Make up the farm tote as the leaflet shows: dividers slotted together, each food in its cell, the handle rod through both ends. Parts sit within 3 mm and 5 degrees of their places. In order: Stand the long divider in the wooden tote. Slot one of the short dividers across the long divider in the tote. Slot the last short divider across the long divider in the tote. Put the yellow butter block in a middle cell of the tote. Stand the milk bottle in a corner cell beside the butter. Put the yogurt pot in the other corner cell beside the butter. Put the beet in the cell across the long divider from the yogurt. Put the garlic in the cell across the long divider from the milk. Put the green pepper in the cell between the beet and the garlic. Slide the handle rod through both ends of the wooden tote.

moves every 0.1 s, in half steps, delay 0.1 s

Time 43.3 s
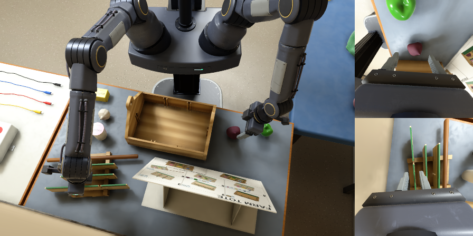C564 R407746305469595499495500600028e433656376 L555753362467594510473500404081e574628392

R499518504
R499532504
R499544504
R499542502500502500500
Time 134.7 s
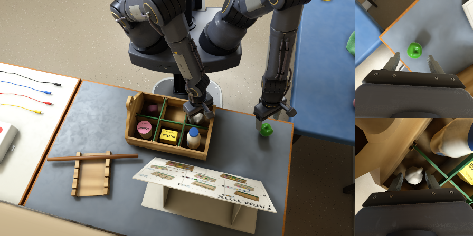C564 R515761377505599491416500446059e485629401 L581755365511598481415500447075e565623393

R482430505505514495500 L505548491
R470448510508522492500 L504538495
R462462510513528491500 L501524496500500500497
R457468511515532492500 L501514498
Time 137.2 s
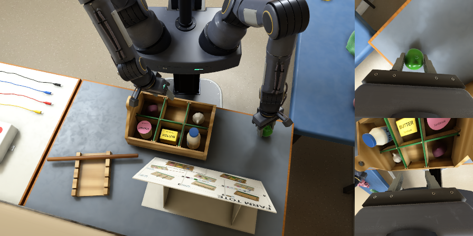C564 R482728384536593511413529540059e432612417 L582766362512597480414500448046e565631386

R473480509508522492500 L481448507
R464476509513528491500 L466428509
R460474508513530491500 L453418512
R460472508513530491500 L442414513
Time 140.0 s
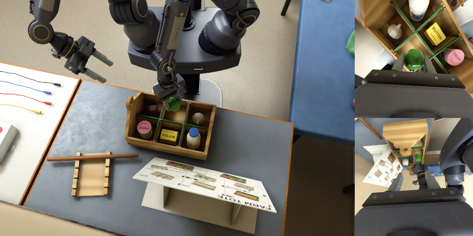C564 R437697389569571485522500598059e422607454 L491745381512597481415500447046e505619425

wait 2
R504498501 L506498502
R506498502
hold
L504500501
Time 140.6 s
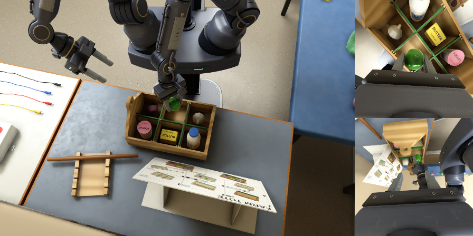C564 R437697389569571485522500598059e422607454 L491745381512597481415500447046e505619425

hold
hold
L501508502
L501522502
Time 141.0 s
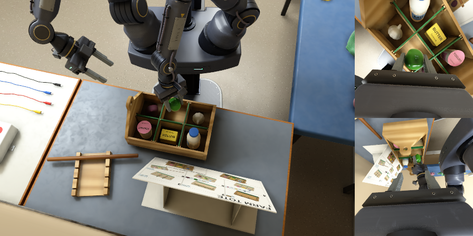C564 R437697389569571485522500598059e422607454 L491745381512597481415500447046e505620425

L501540502498498501500
L501550502
L501556502
L501554502
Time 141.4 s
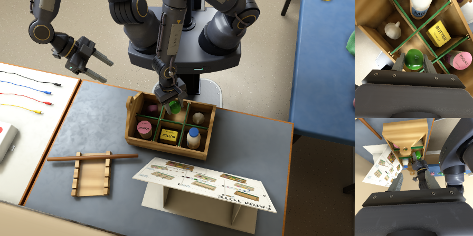C564 R437697389569571485522500598059e422607454 L491753381512597480416499446046e499625423

L501544502
L501532502
L501522502
L502512501500502500513
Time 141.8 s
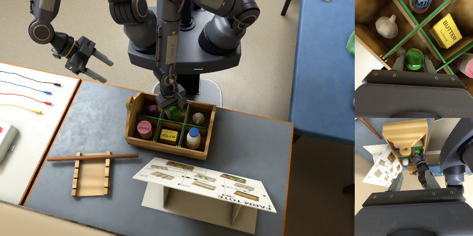C564 R437697389569571485522500598059e422607454 L491763381512597480416499446046e493633419

hold
hold
hold
hold
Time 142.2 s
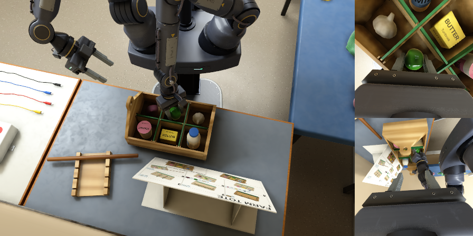C564 R437697389569571485522500598059e422607454 L491765381512597480415499447053e492634419

hold
hold
hold
hold
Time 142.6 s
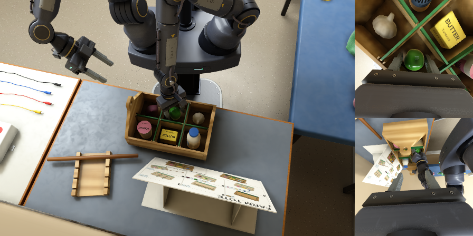C564 R437697389569571485522500598059e422607454 L491765381512597480415499447059e492634419

L501490502
L501480502
L501466502
L502454501
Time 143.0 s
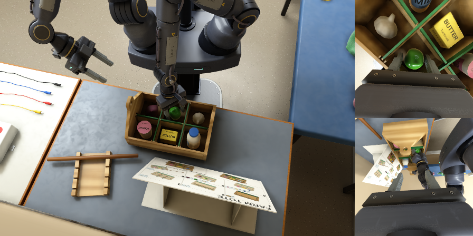C564 R437697389569571485522500598059e422607454 L491763381512597480415499447059e493632419

L500450500499498502500
L497448495499494502500
L486452484503486505500
L475456472504478507500
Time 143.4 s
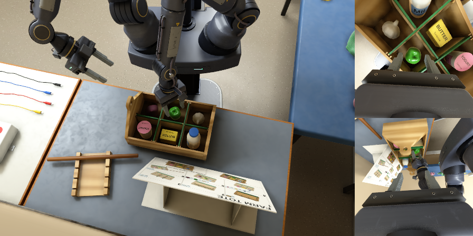C564 R437697389569571485522500598059e422607454 L491752381511597480416498445059e500625423

L467460462506472510500
L462464456507470512497
L460470451507468512500
L456476448507466512500
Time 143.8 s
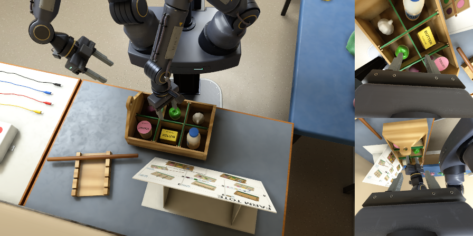C564 R437697389569571485522500598059e422607454 L483744373508599486429496430059e505622418

L452486447506466514497
L453494445506466514500
L451498445504466514497
L451498445505466512500
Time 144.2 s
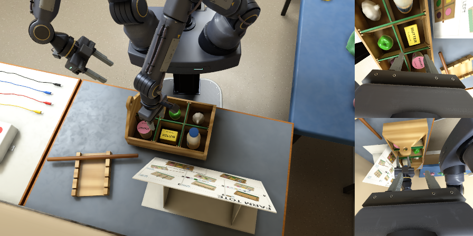C564 R437697389569571485522500598059e422607454 L473740361501600493450494414053e505627411

L453498445507466512497
L454500443506466514500
L454508448506466514497
L459518453506466514500
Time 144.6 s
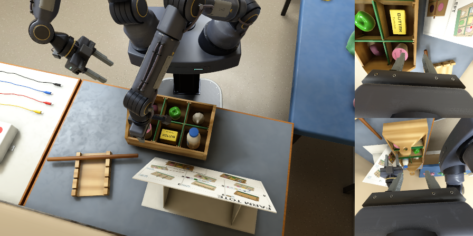C564 R437697389569571485522500598059e422607454 L462740348493600497474495403047e502635402

L465534461505468512497
L475546470503472511500
L485546481504480509497
L493536490502486507500
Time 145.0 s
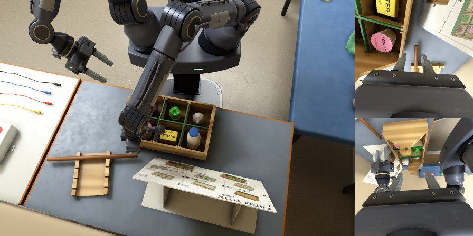C564 R437697389569571485522500598059e422607454 L454748339485599499498499400041e500647395

L497520497499494504497
L499512502
L501502502500500500500
hold
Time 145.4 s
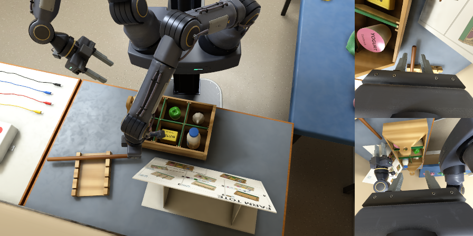C564 R437697389569571485522500598059e422607454 L453754338482598499504500400035e499651393

hold
hold
L502508501
L502520501
L504538501
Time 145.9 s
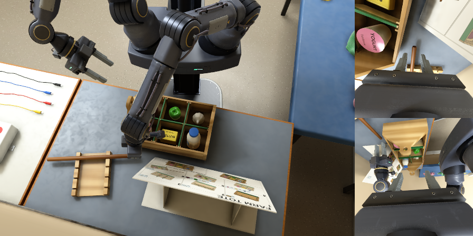C564 R437697389569571485522500598059e422607454 L453754338483598499505500400035e499652392

L502548501
L500546500
L499536502
L499524502
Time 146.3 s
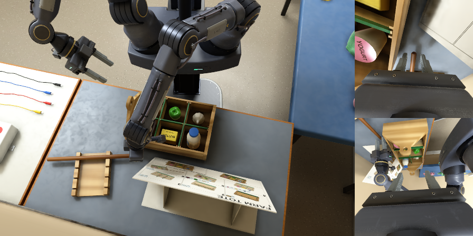C564 R437697389569571485522500598059e422607454 L453764337483598499505500400035e498658390

L499512502
hold
hold
L504498501500500500465
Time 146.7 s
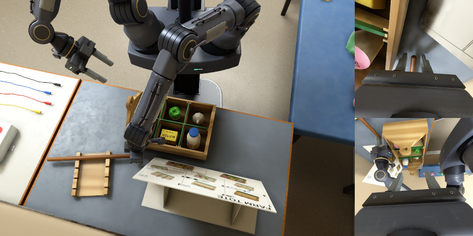C564 R437697389569571485522500598059e422607454 L452767338483598499505500400035e497661389

hold
hold
hold
hold
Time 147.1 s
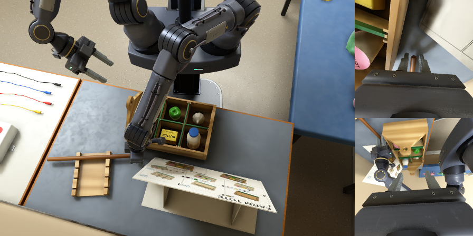C564 R437697389569571485522500598059e422607454 L453767337483598499505500400020e497661389

hold
hold
hold
L501488502
L501474502
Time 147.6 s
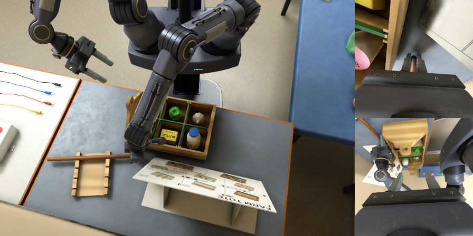C564 R437697389569571485522500598059e422607454 L453767337483599499505500400015e497660390

L510456503498502501500
L522440502
L541426501499502502500
L558420502500504500500
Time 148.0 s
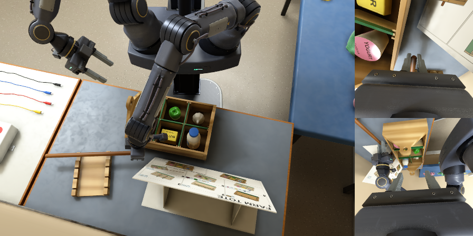C564 R437697389569571485522500598059e422607454 L456757338482598498504499400015e499653391

L565422504498504499500
L570418503496504499500
L570418503498504501500
L570418503498504501500
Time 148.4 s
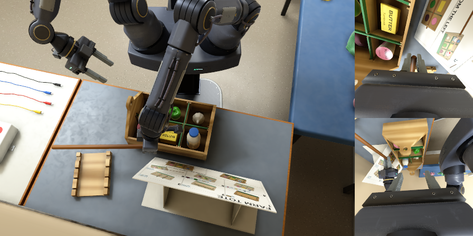C564 R437697389569571485522500598059e422607454 L472737338482598497500497400015e512633396

L570420503498504499500
L570422503498504499500
L572422502498504501500
L574426504498504501500
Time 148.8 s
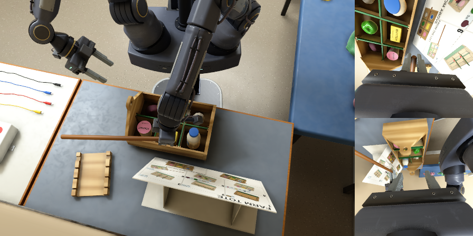C564 R437697389569571485522500598059e422607454 L485722338482598496497495400015e521624400

L580444504498504499500
L591462503498504499500
L599480503498504499500
L603492504498504501500
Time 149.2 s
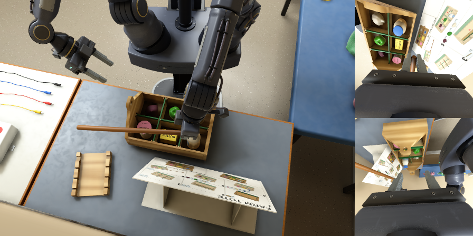C564 R437697389569571485522500598059e422607454 L503712338482598494494493400015e534615406

L609498504496504501500
L605500503496504501500
L607500503
L605498503498504499500
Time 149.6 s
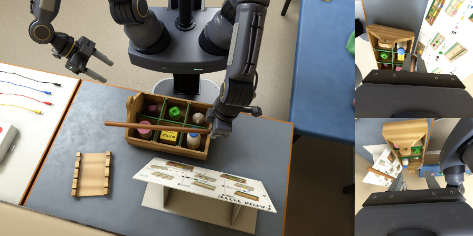C564 R437697389569571485522500598059e422607454 L526712338481598492491490401015e547612408

L607498503498504499500
L607498505498504501500
L607498505498504501500
L607498503496504501500
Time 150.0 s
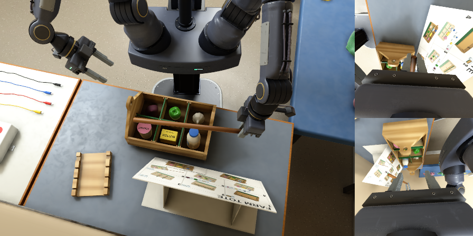C564 R437697389569571485522500598059e422607454 L549711339480598491487489401015e559611410

L607500503496504499500
L607500503498504499500
L605498503498504501500
L605498503496504501500
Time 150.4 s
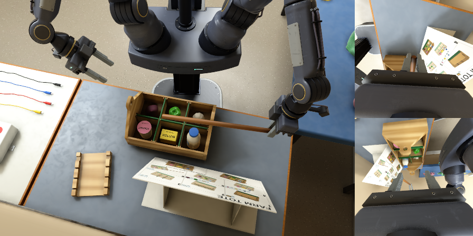C564 R437697389569571485522500598059e422607454 L572712339480598490484487402015e568613410

L605498503
R501500502 L605498504498504499500
L605500504496504501500
L603500504496504501500
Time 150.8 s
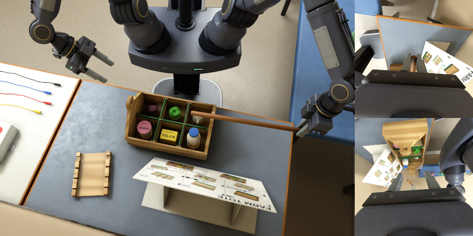C564 R437697389569571485522500598059e422607454 L596711339480597488481485403015e576616408

L595506502498504499500
L586516503498502499500
L562542503498502499500
L532566503
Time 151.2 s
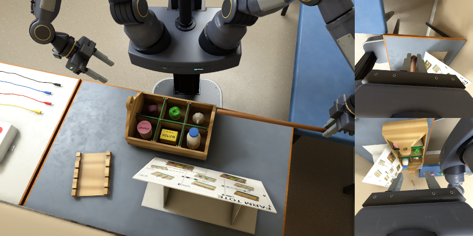C564 R437697389569571485522500598059e422607454 L616714339479597487479483404015e584622404

L510578501
L499574502
L491552504
L486526506
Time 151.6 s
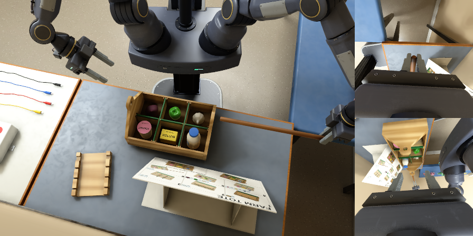C564 R438697389569571485522500598059e422607454 L618731339479597487478483404015e589629398

L486508506
L491500504
L495498503
hold
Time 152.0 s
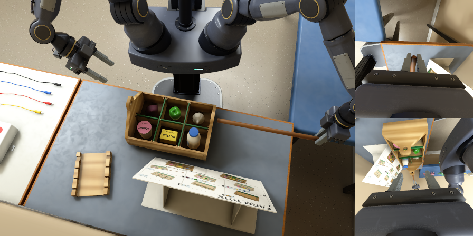C564 R438697389569571485522500598059e422607454 L616733340479597487478483404015e588630397

hold
L499496502
hold
hold
L498498501
